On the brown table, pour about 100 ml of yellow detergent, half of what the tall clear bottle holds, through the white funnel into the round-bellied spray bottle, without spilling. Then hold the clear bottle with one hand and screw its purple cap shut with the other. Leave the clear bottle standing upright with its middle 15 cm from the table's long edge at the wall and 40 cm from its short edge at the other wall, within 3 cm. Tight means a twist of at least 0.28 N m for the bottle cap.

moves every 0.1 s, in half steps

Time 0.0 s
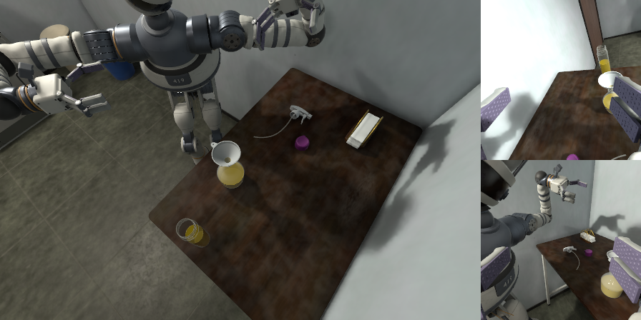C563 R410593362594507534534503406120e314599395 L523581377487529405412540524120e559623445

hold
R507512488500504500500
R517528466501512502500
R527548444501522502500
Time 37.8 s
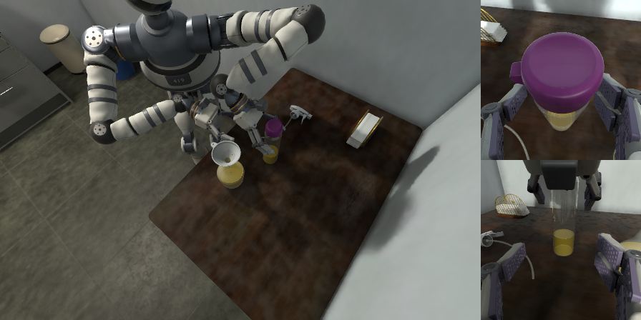C563 R490657367589517457456500410090e378647362 L521648350566564462450500413087e540586397

hold
L499500498500500500460
L500500500500500500460
L500500500500500500460
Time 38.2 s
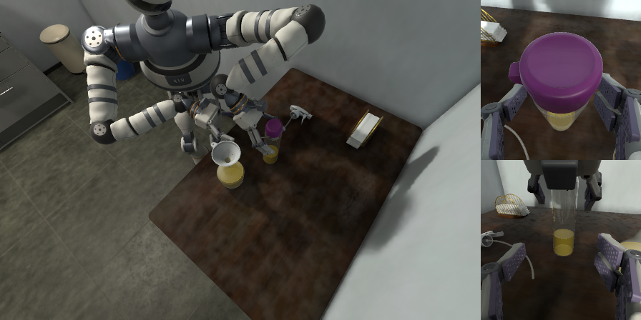C563 R490657367589517457456500410090e378647362 L520648350566564462450500413087e540586397

hold
hold
L500500500500500500460
L500500500500500500460
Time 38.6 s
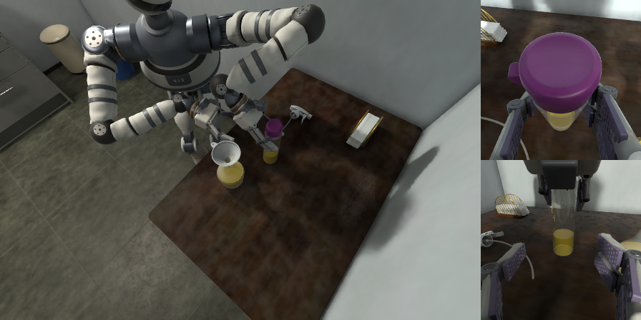C563 R490657367589517457456500410090e378647362 L520648350566564462450500413051e540586397

L500500500500500500490
L500500500500500500490
L500500500500500500490
L500490500
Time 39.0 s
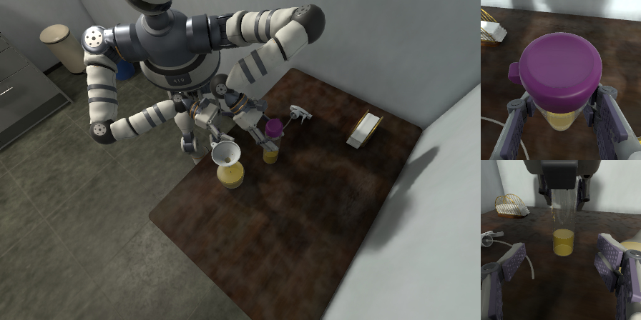C563 R490657367589517457456500410090e378647362 L520648350566564462450500413051e540586397

L502470499
L520460490500504500500
L552466477502510499500
L579480462500516500500
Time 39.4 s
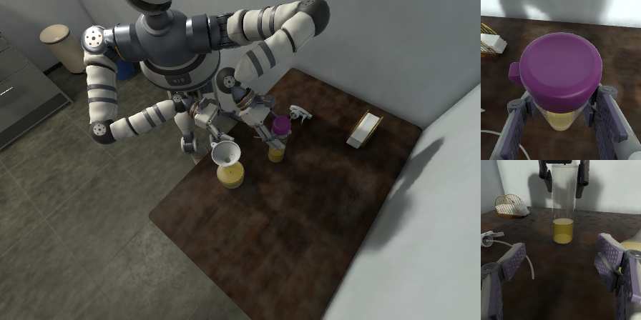C563 R490657367589517457456500410090e378647362 L527641347564565460446501416050e544585403

L591492457498518499500
L593498454498520499500e553562568
L593502454499520498500e544570558
L595502455499520498500e534564553
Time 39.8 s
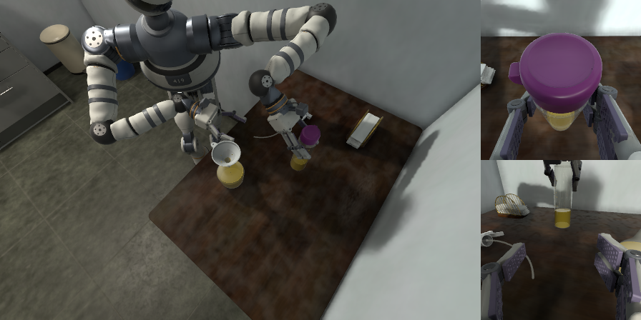C563 R490657367589518457456500410090e378647362 L546641337558565452436501423050e554596416

L597500455498518499500e524546547
L595500455498520499500e518536539
L595502455498520499500e511526530
L591504457498520499500
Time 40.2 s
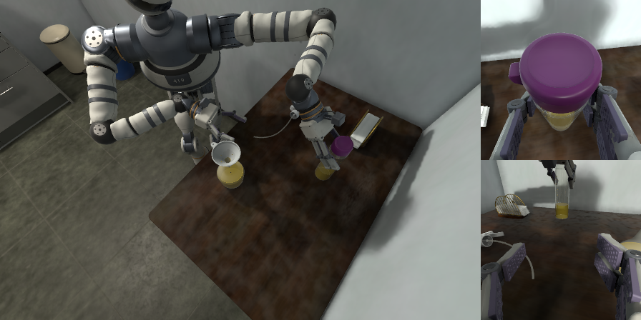C563 R490657367589517457456500410090e378647362 L566642328552565444426500432050e558603424

L584506461498518499500
L562512471498514499500
L537522483
L512526492
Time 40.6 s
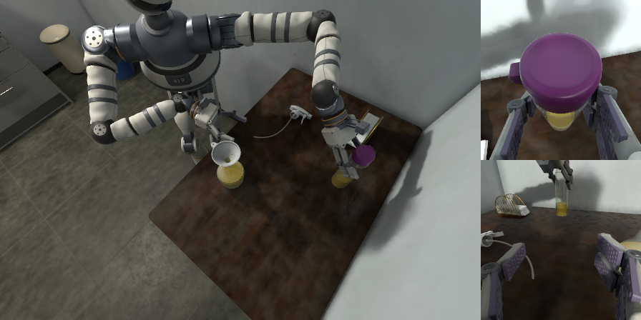C563 R490657367589518457456500410090e378647362 L577645323547564440421500438050e558605425

L501524498
L498516501
hold
hold
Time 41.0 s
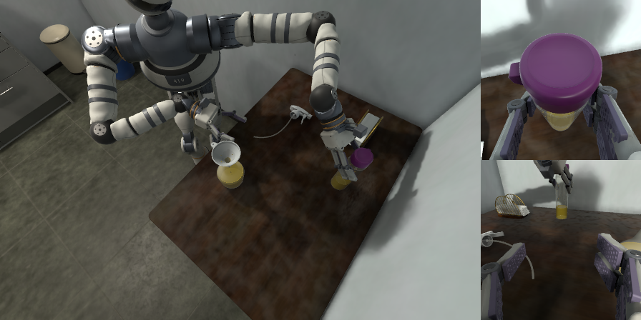C563 R490657367589517457456500410090e378647362 L577648323547564439421500438050e558606424

hold
L499502498502500499539
hold
L500502500
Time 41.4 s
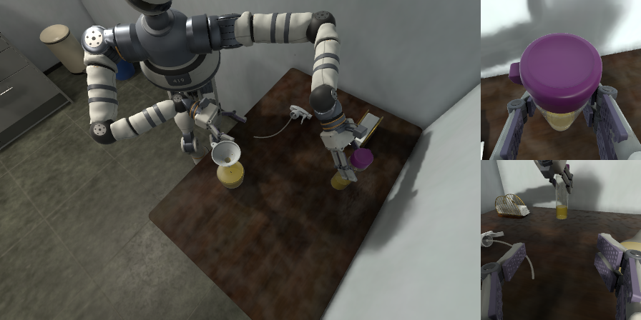C563 R490657367589517457456500410090e378647362 L577648322548564440421501438050e558606424

hold
hold
hold
hold
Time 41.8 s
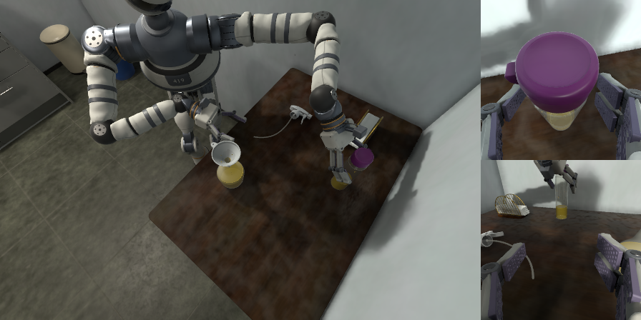C563 R490657367589517457456500410090e378647362 L577648323548564440421501438090e558606424

hold
L499498502
L487484514
L475470530
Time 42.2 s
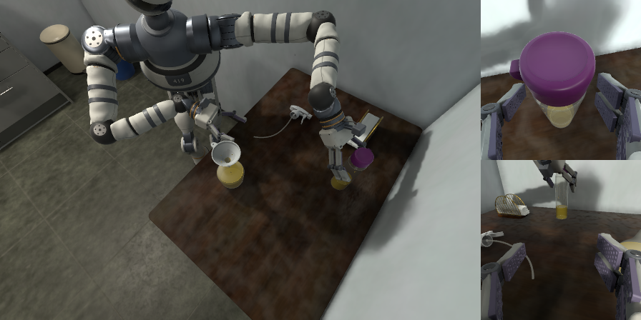C563 R490657367589517457456500410090e378647362 L576646324548564440421501438090e558606425

L463454546
L458444556
L455438559501500502500
L456436557
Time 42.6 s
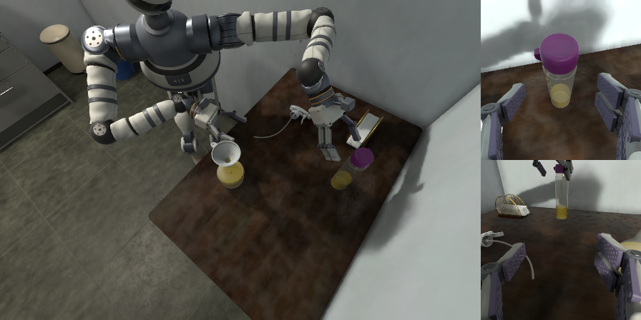C563 R490657367589517457456500410090e378647362 L567635336547564439421500439090e560608434

L464444548
L471456538
L483476522
hold
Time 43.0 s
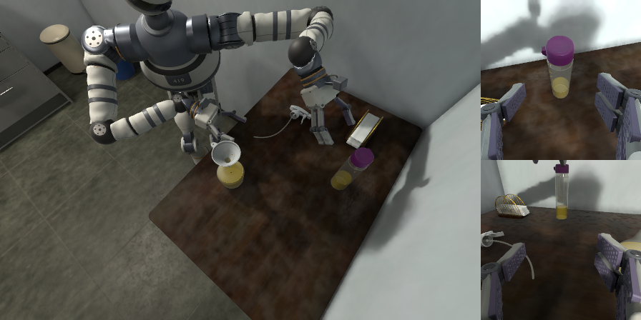C563 R490657367589517457456500410090e378647362 L562627342547564439421500439090e560609437

hold
hold
hold
hold
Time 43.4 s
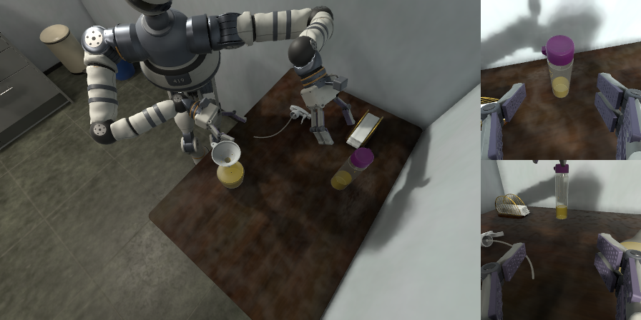C563 R490657367589517457456500410090e378647362 L562627342547565440421500438090e560609437

hold
hold
hold
hold
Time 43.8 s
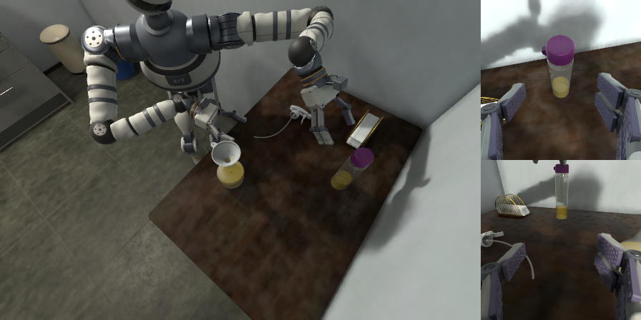C563 R490657367589517457456500410090e378647362 L562627342547565440421500438090e560609437

hold
hold
hold
hold
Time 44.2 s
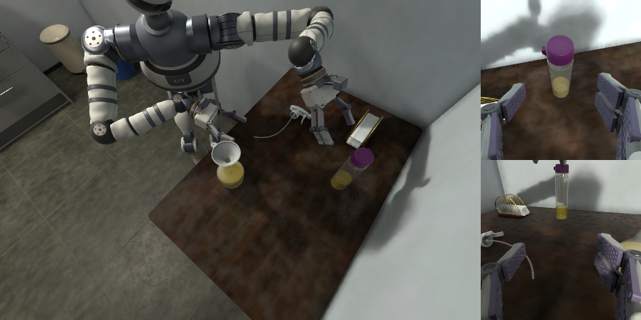C563 R490657367589517457456500410090e378647362 L562627342547565440421500438090e560609437

hold
hold
hold
hold
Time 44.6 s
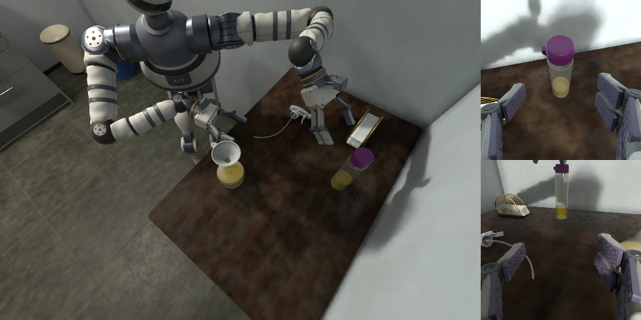C563 R490657367589517457456500410090e378647362 L562627342547565440421500438090e560609437

done
